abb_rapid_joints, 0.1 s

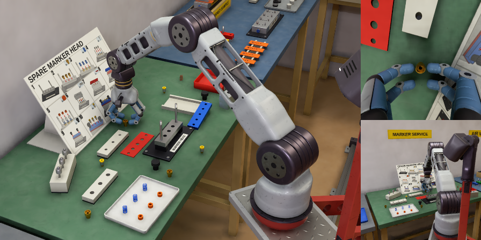R joints 67 48 81 0 52 -35, 545 -609 8, -1 0 -100, 84 -54 -1, 22, tips 18 -19 131, 18 19 131, -18 19 131, -18 -19 131. Torso joints 378. Base. Camera 1003 909 1078, -33 -76 -56, -91 41 0
MoveAbsJ [67.5,47.8,80.8,-0.3,51.6,-34.5], vmax, fine, tool0;
g_MoveTo 22.4;
Set_thumb [18.4,-19.4,130.7];
Set_index [18.4,19.0,130.6];
Set_middle [-18.4,19.0,130.6];
Set_ring [-18.4,-19.0,130.6];
Set_torso [377.6];
Set_base [0.0,0.0,0.0];

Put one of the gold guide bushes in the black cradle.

g_MoveTo 15.3;
Set_thumb [18.4,-14.9,130.6];
Set_index [18.4,15.0,130.6];
Set_middle [-18.4,15.0,130.6];
Set_ring [-18.4,-15.0,130.6];
Set_base [-0.1,0.1,0.0];
